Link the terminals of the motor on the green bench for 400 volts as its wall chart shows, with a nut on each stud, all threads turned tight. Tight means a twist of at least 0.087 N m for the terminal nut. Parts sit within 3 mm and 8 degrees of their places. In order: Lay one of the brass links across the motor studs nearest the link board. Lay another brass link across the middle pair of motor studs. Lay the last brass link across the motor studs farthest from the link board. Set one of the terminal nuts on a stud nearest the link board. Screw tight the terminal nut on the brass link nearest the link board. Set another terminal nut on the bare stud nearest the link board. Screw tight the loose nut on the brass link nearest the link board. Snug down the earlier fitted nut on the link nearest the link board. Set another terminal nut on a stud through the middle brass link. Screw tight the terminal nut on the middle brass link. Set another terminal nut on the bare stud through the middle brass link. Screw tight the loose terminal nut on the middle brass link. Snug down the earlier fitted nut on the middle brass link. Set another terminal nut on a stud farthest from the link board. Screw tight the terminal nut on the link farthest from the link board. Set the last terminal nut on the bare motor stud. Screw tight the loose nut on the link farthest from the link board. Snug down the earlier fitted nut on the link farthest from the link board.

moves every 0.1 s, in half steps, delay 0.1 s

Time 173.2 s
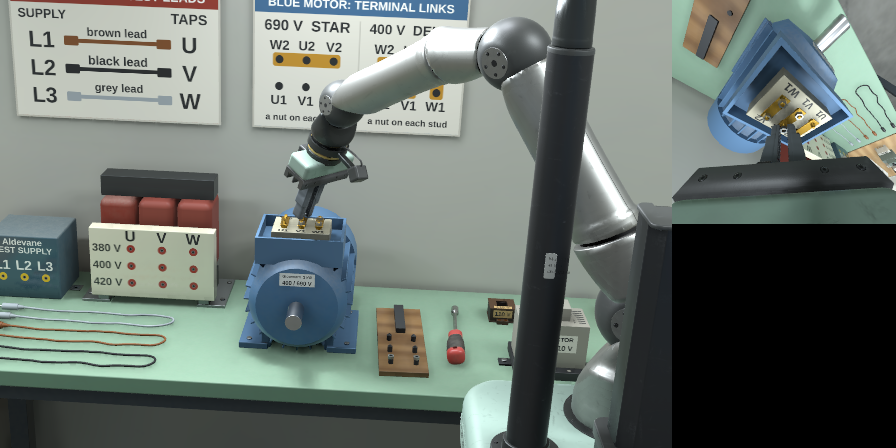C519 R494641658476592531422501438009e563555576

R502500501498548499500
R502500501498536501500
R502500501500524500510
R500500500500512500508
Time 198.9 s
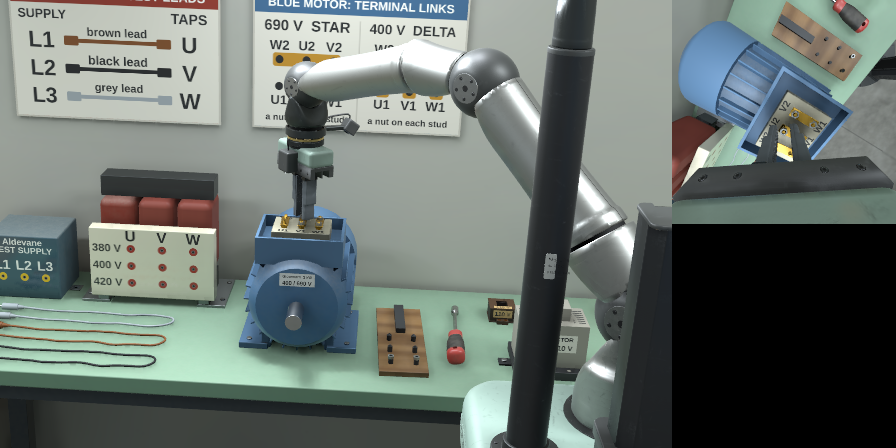C519 R494642658500600500580500440017e560568597

R501502502500386500500
R500502500500402500500
R500500500500422500483
R500500500500456500500
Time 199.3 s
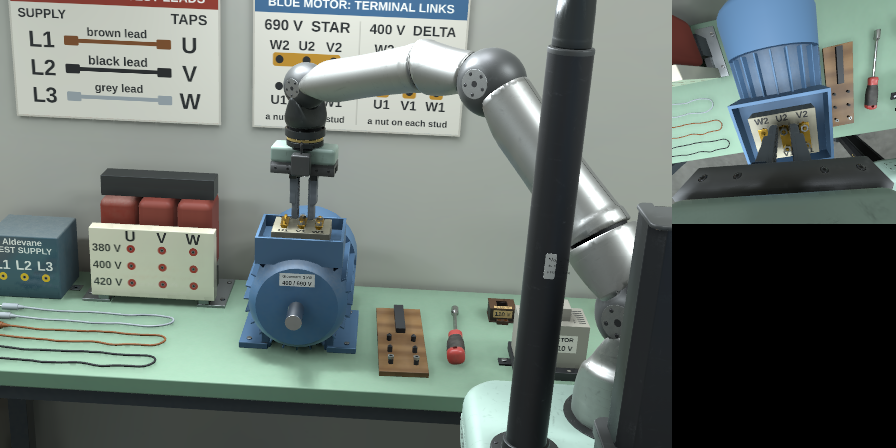C519 R494642658500600500600500500010e563569601

R500500500500486500500
hold
R500500500500508500500
R500500500500550500500
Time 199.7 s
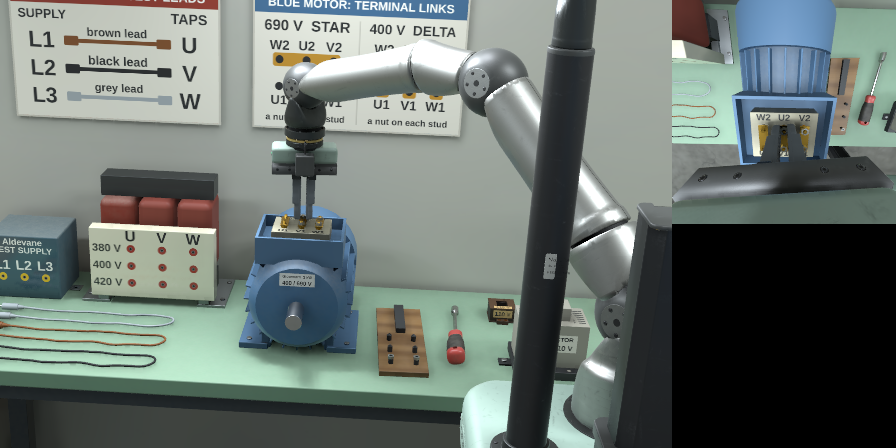C519 R494642658500600500600500499009e563569602

R500500500500594500500
R500500500500614500500e482496478
R500500500500616500500
R500500500500616500500
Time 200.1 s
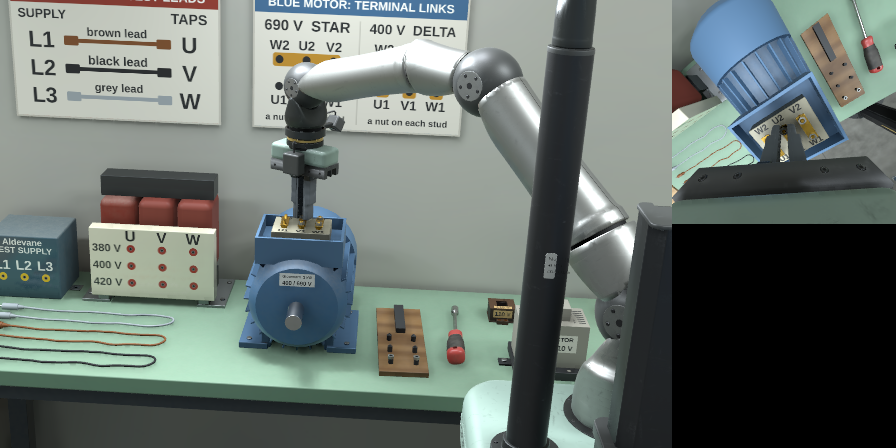C519 R494642658500600500564500423009e560568598

R500500500500616500500
R500500500501616498500
R500500500501618498500
R500500500500618500500
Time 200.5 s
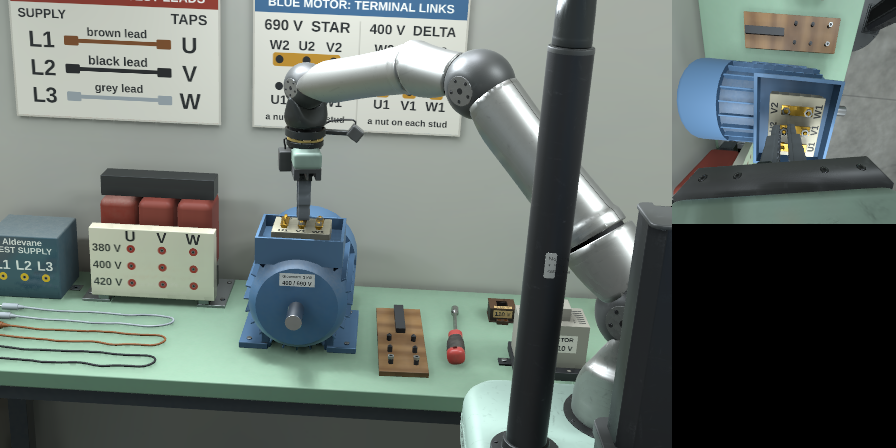C519 R494642658500600500479500402009e557568594

R500500500500616500500e481504480
R500500500500616500500
R500500500500616500500
R500500500500616500500
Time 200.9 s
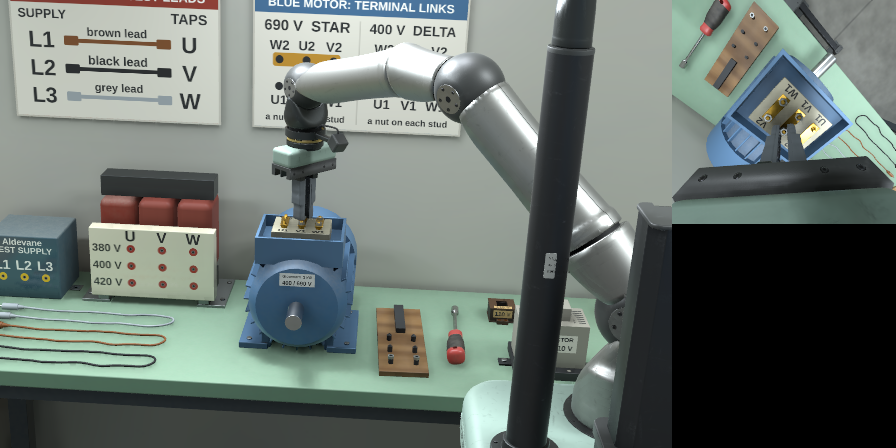C519 R494643658500600500416500445009e553569590

R500500500500616500500
R500500500500616500500e478510481
R500500500500616500500
R500498500500616500500
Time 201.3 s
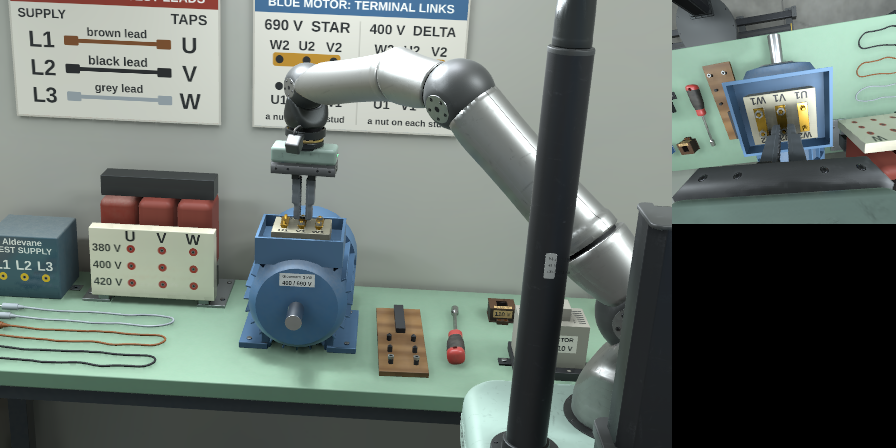C519 R494643658500600500405500531009e549571586

R502498501500616500500
R500498500500616500500
R500498500501616498500e478514483
R500498500501616498500
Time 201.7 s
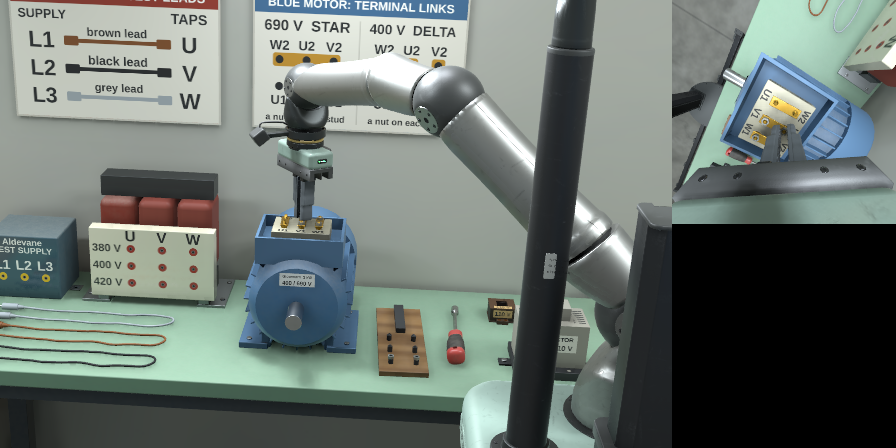C519 R494643658500600500465500594009e545573583

R500498500500614500500
R502498501500600500500
R500498500500578500510
R500498500500544500508
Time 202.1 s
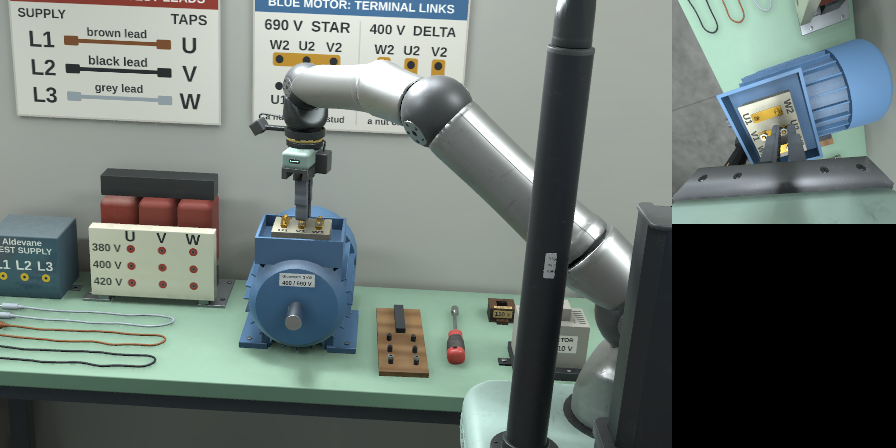C519 R494642658500600500542500591019e541576581

R500498500500514500500
hold
hold
hold
R502500501500450500500e502498499
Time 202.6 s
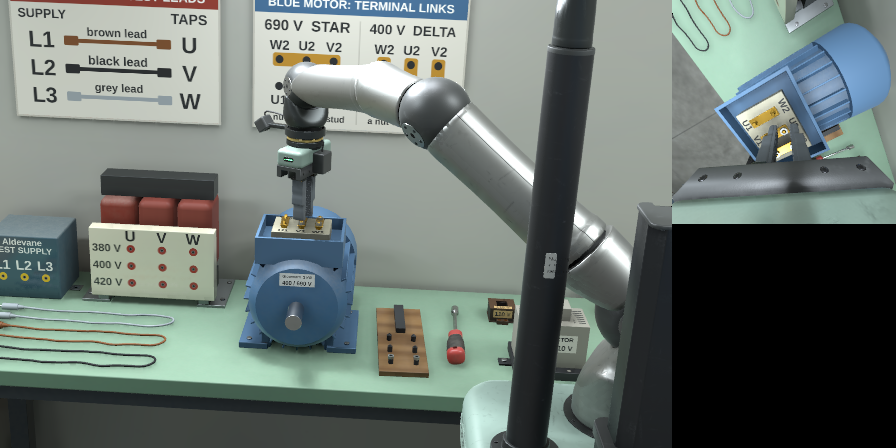C519 R494642658500600500545500590017e541576581

R502498501500400500500
R500498500500386500500
R500498500502384501500
R500500500500382500500
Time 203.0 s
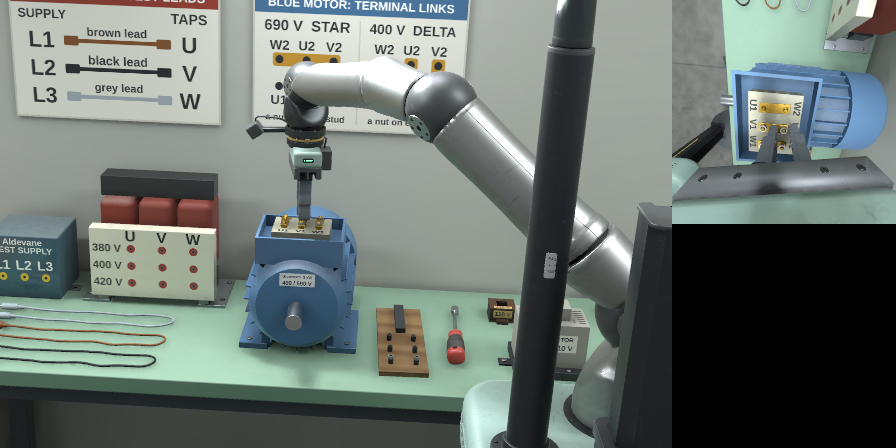C519 R494642658500600500465500594017e545573583

R500500500500384500500
R499500502500384500500
R501498498500382500500e515492513
R500500500500384500500
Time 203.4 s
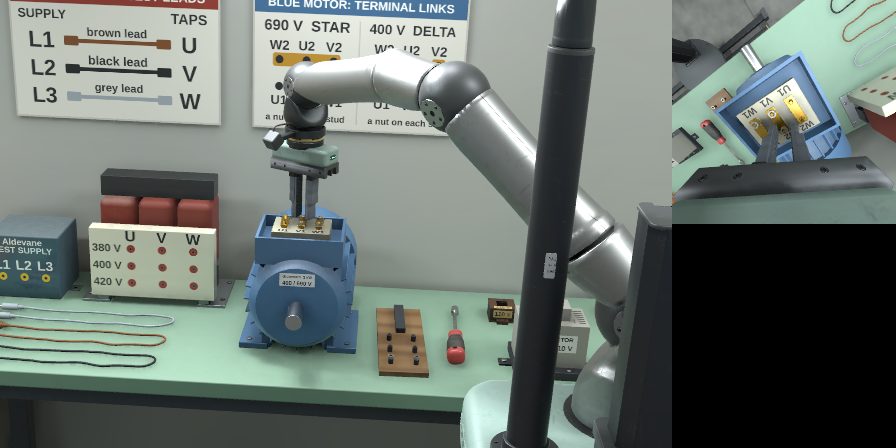C519 R495642658500600500405500530017e549571586

R498502499500384500500
R500500500500384500500
R500500500500384500500
R500500500500384500500
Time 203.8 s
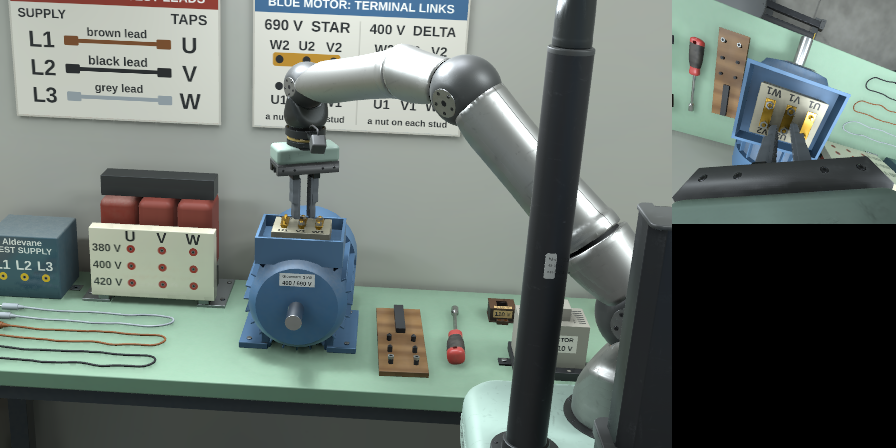C519 R494642658500600500424500435017e553569590

R500500500500384500500e513496514
R500500500500384500500
R500500500500384500500
R502498501500384500500
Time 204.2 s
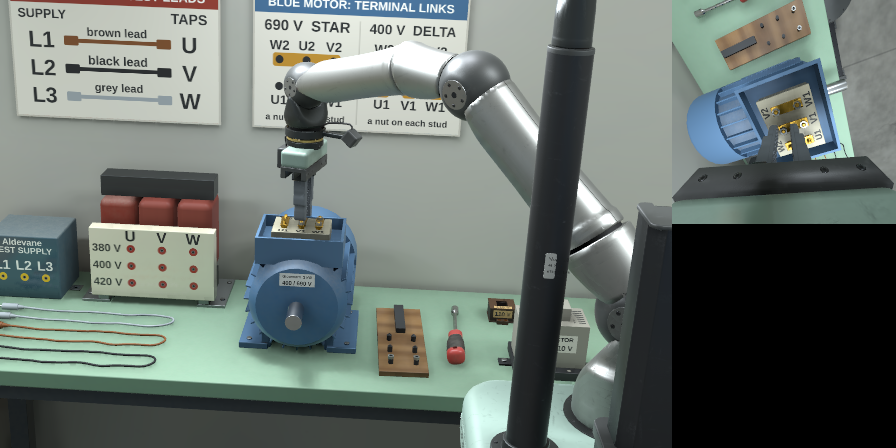C519 R494642658500600500492500400017e557568594

R500500500500384500500
R498502499500384500500
R500502500500384500500
R500502500500384500500e511500512
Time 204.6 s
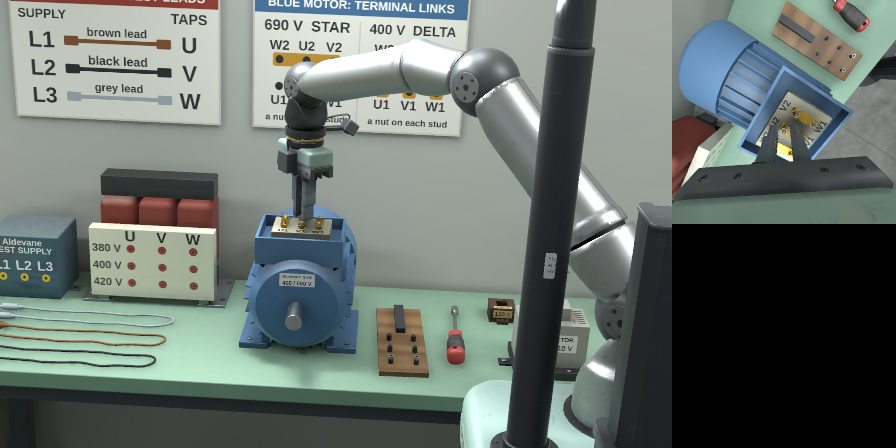C519 R494642658500600500580500440017e561568598

R500502500500386500500
R500502500500400500500
R502500501500422500483
R500500500500456500500
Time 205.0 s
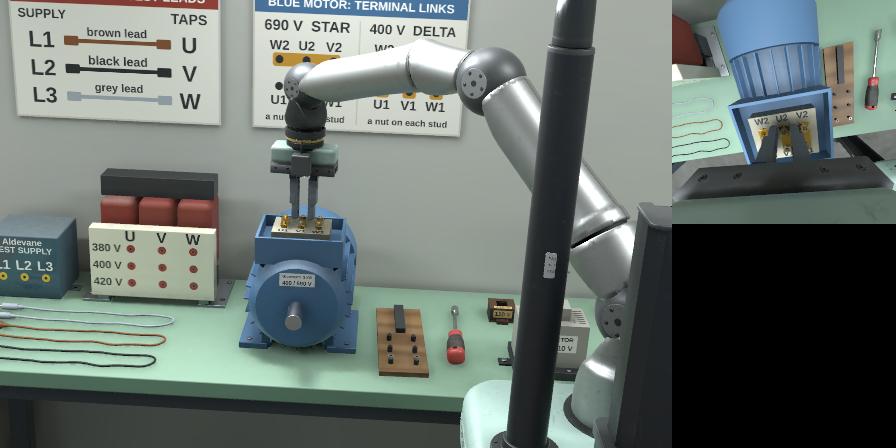C519 R494642658500600500600500504009e563568601

hold
hold
R500500500500508500500
R500500500500544500500
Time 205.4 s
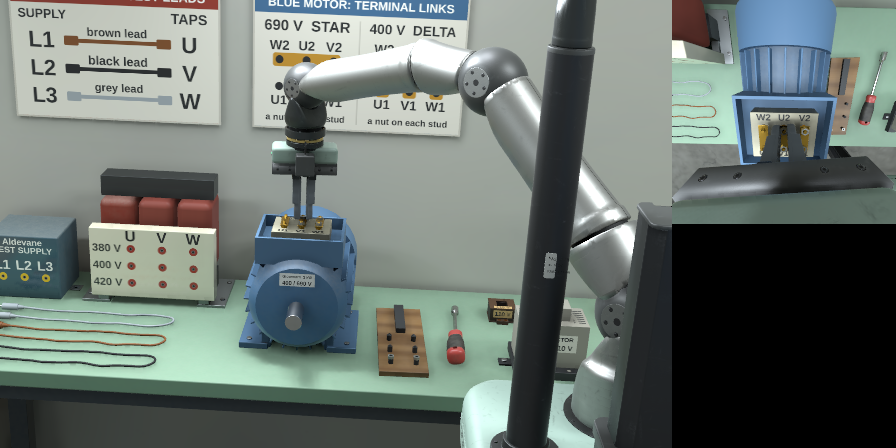C519 R494642658500600500600500504009e563568601

R500500500500584500500
R500500500500602500500
R500500500500604500500
R500500500500604500500
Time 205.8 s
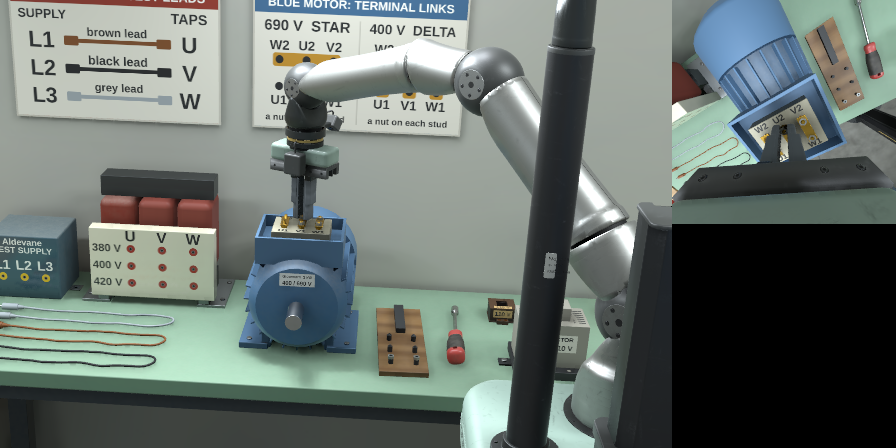C519 R494642658500600500578500437009e561568598

R500500500501604498500e481502480
R500500500501604498500
R500500500500604500500
R500500500500604500500
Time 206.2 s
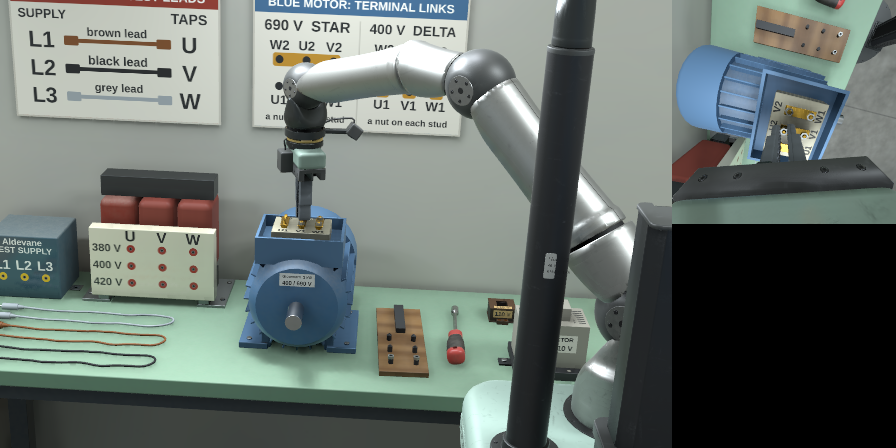C519 R494642658500600500509500400009e557568595

R500500500500606500500
R500500500500606500500e483504480
R500500500500604500500
R500500500500604500500
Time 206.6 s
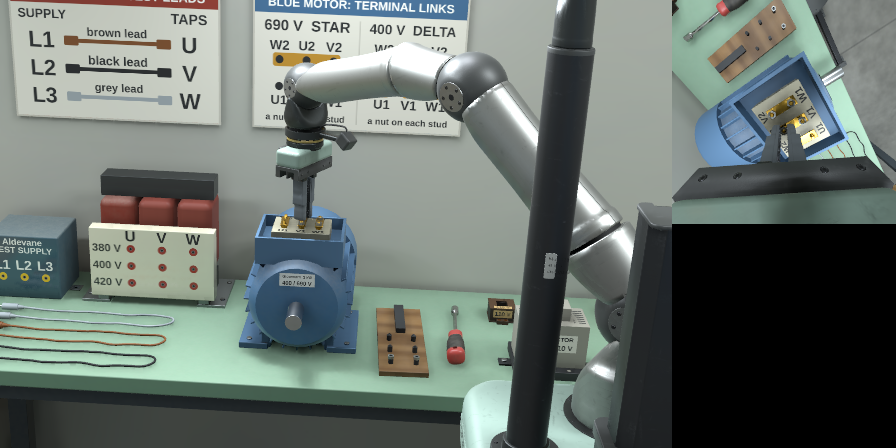C519 R494643658500600500427500432009e554569591

R500500500500604500500
R500498500500604500500
R500498500500604500500
R500498500500604500500e480508482
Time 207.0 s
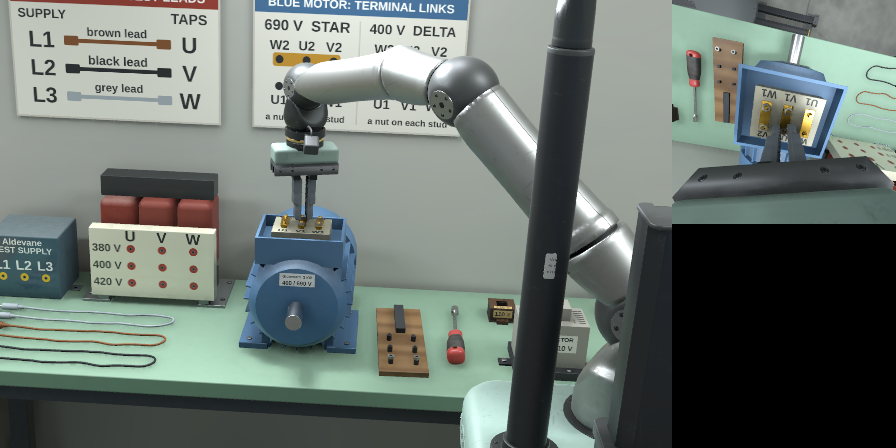C519 R494643658500600500400500506009e551570588

R500498500500602500500
R500498500500590500500
R500498500500576500500
R500498500500566500500
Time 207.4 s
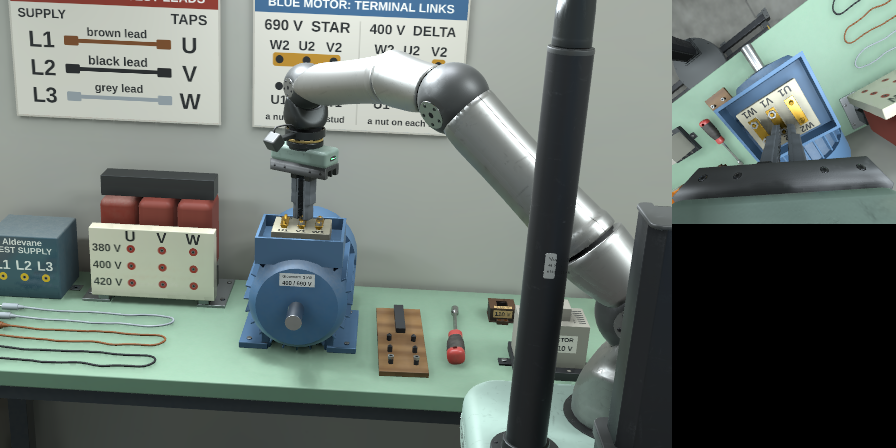C519 R494643658500600500421500561009e547572585

R500498500500558500500
R500498500500550500500
R500498500500546500500
R500498500500542500500
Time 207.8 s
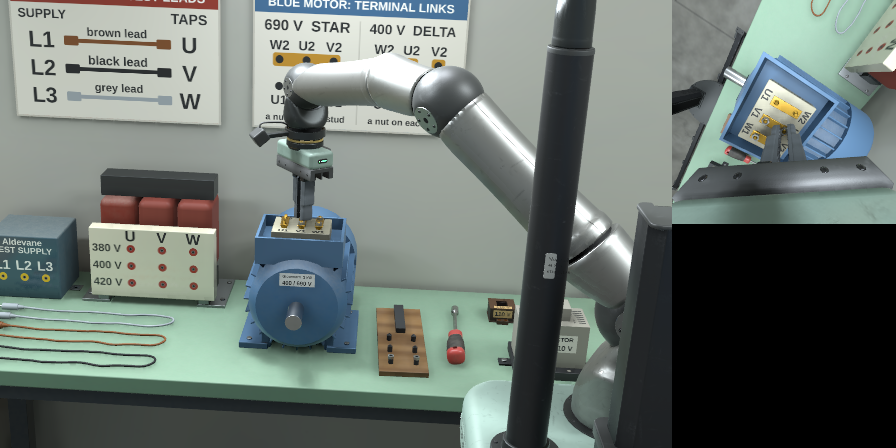C519 R494643658500600500451500587009e546573584

R502498501500538500500
R502498501500534500500
R500498500501528498500e490508491
R500498500501516498500
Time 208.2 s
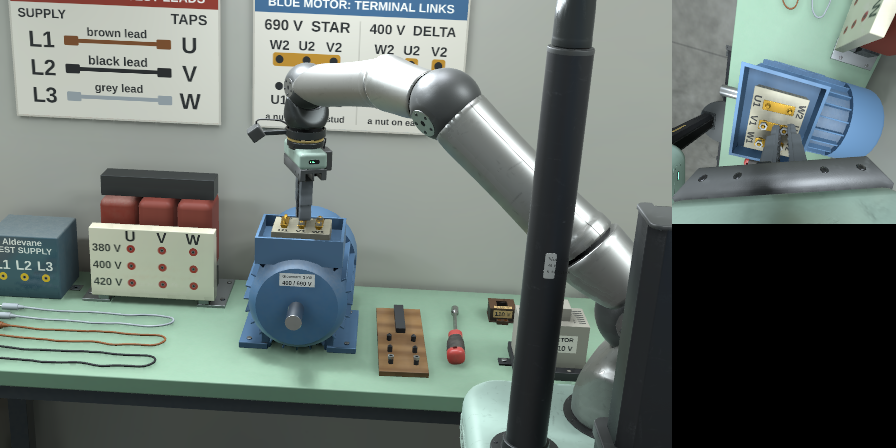C519 R494643658500600500474500597010e544574583

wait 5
R500496500
hold
hold
R500496500500502500510
R500496500500502500507
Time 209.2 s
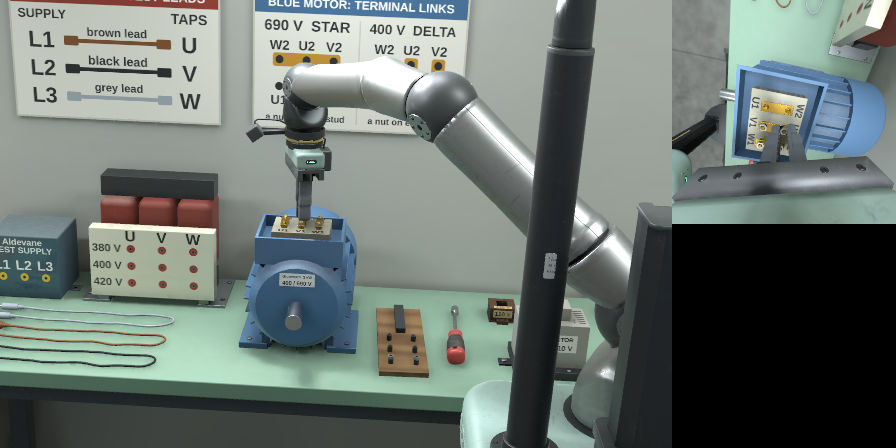C519 R494642658500600500476500597020e544574583

hold
hold
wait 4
R500502500
hold
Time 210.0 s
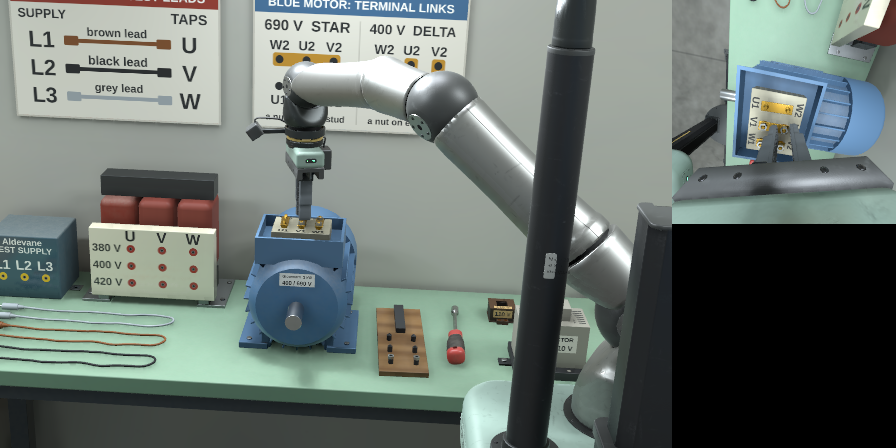C519 R494642658501600500477500597017e544574583

R500502500
hold
hold
R500486492500482500500
R499474481500462500500
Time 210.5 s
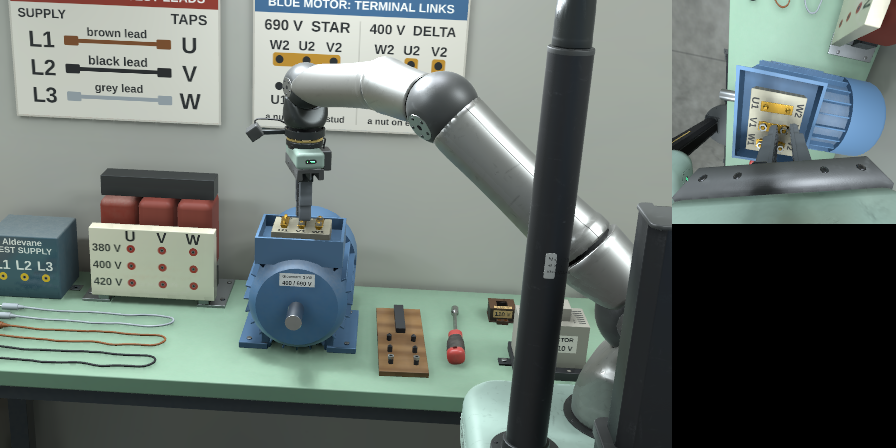C519 R494642658501600500475500597017e544573582

R498484470500442500500
R496502463500430500500
R498510472500452500500
R500512487500482500500
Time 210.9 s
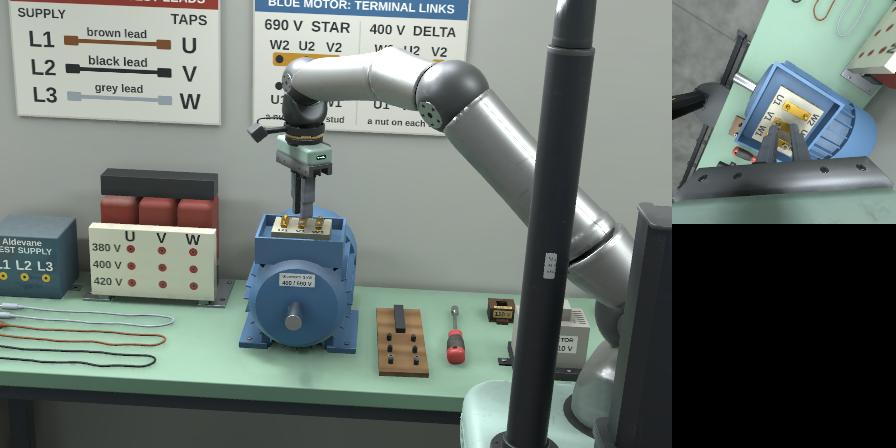C519 R494640651500600500436500577017e548568579

R501514498
R500508500
R500504500
R500502500500500500483
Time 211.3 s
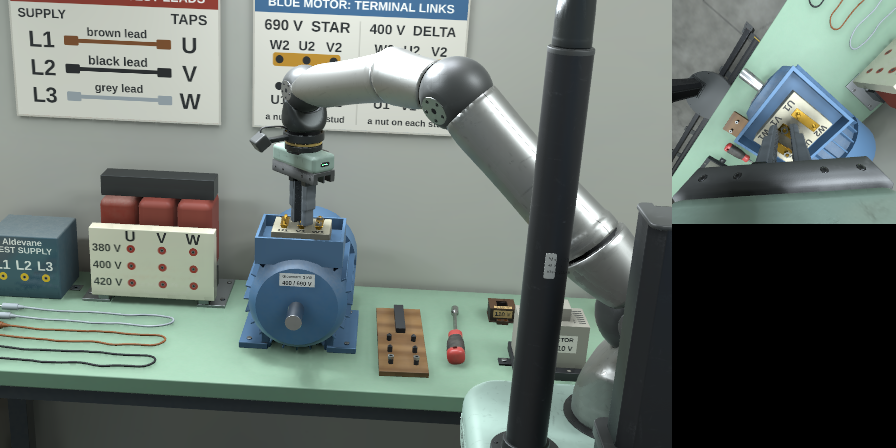C519 R494642650500600500433500575017e548568579

hold
R500500500
hold
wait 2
R500500500500516500500
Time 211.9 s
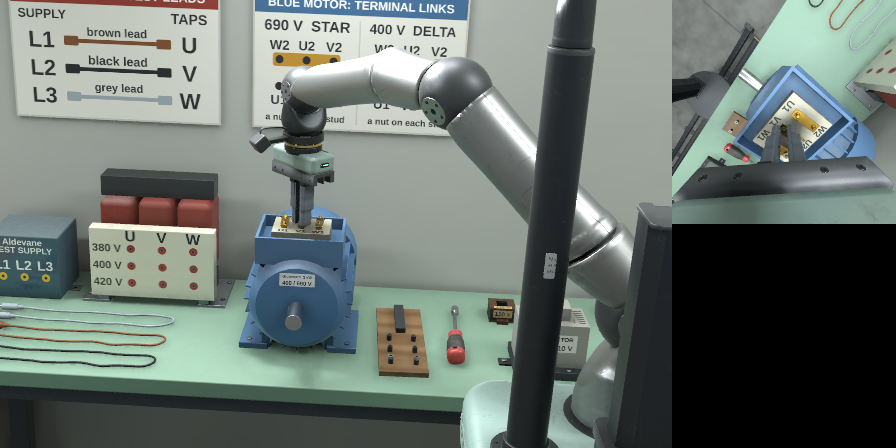C519 R494642650500600500433500575009e547568579

R500500500500530500500
R500500500500536500500
R500500500500538500500
R500500500500536500500
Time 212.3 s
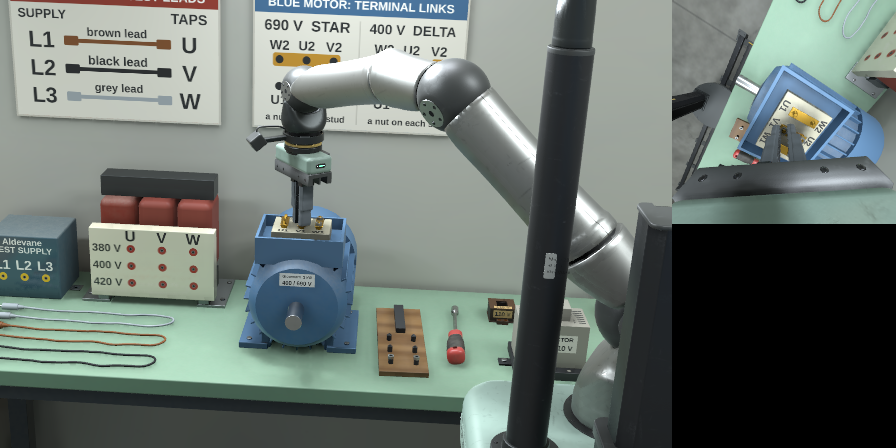C519 R494642650500600500451500587009e546569578

R500500500500532500500
R500500500500526500500e492506491
R500500500500520500500
R500500500500512500500
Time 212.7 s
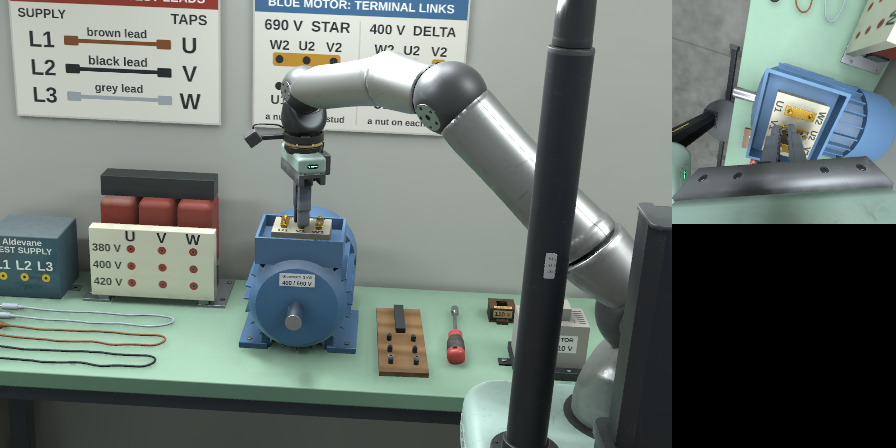C519 R494642650500600500471500596010e545570577

hold
R500500500500502500500
hold
R500500500500502500510
R500500500500500500507
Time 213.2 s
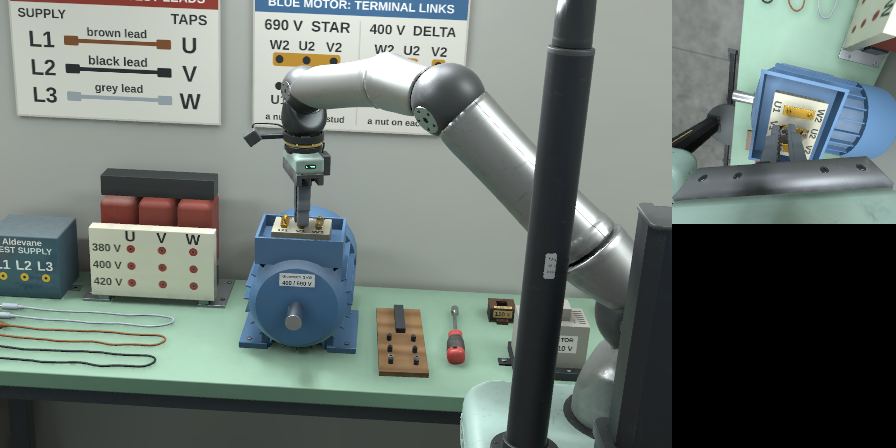C519 R494642650500600500474500597010e545570577

R500500500500500500500
hold
hold
hold
R507484498500496500500
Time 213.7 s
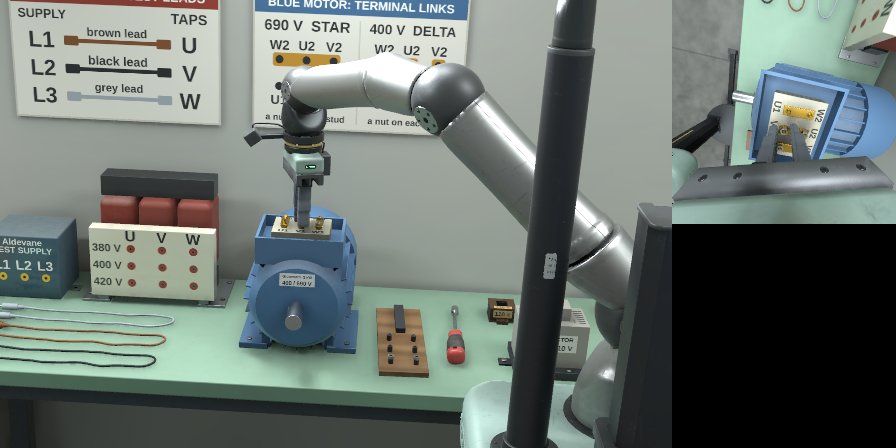C519 R494642650500600500474500597017e545570577

R517468492501488498500
R543470481501470496500
R571484471504450493503
R594498463507426490500
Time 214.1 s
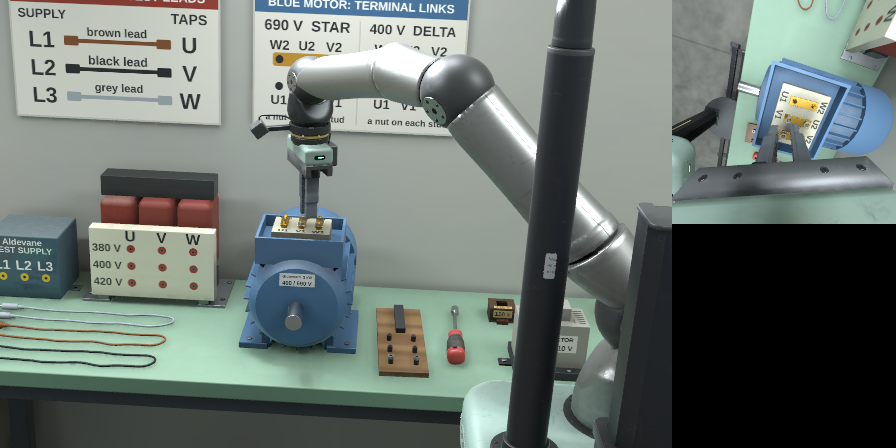C519 R501637647502600501458500591017e552562572

R603510455510408486500
R600524457512400487500
R595536461515398490500
R587546465516398494500
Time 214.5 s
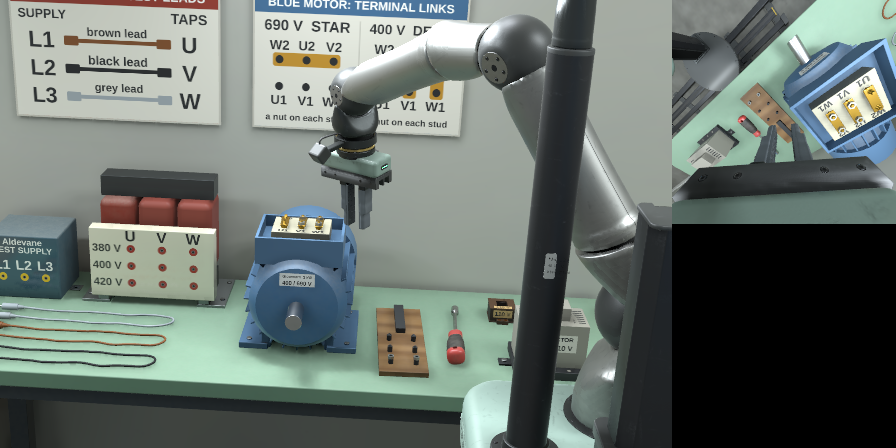C519 R526642638505599516405499532020e573547563

R579554465516400496500
R567564472515408500500
R554570478514414502500
R538562484512430503500
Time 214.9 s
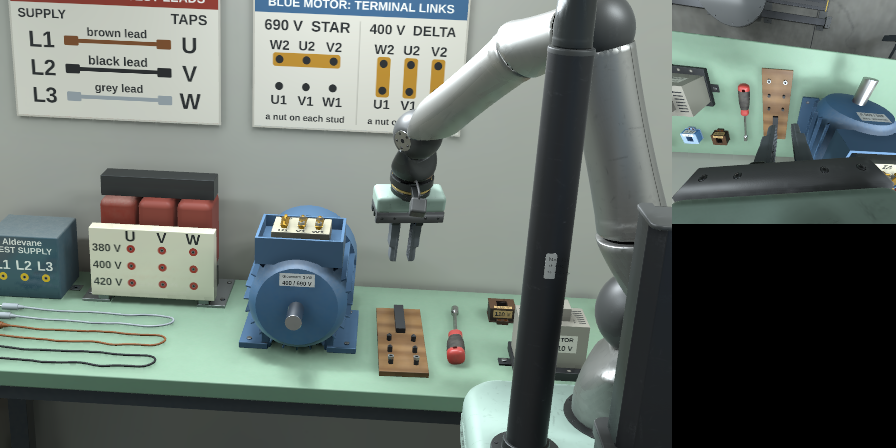C519 R539654632491596525405499469020e591541562

R522548490507452504500
R512540495505466504500
R509538497504470501500
R509536497503470503500
